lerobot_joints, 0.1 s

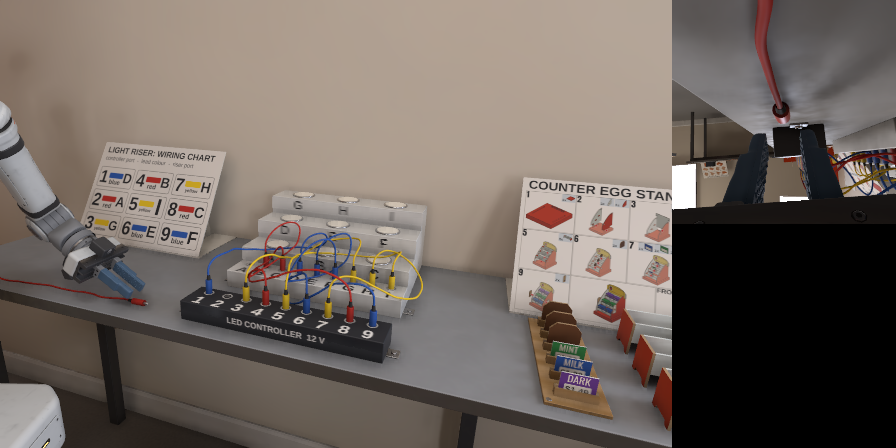R joints -95 27 119 -54 75 -32, 203 395 37, 80 -27 -53, 32 95 1, 24. Torso joints 314. Base. Camera 584 -418 427, 4 96 -29, 100 -3 3
{"j1.pos": -94.5, "j2.pos": 27.5, "j3.pos": 118.5, "j4.pos": -53.8, "j5.pos": 75.2, "j6.pos": -31.8, "grip.pos": 22, "t1.pos": 313.7, "forward.pos": 0.0, "left.pos": 0.0, "turn_left.pos": 0.0}

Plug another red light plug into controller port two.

{"j1.pos": -93.7, "j2.pos": 29.1, "j3.pos": 119.5, "j4.pos": -55.3, "j5.pos": 73.2, "j6.pos": -30.0, "grip.pos": 22, "t1.pos": 313.7, "forward.pos": 0.0, "left.pos": 0.1, "turn_left.pos": 0.0}
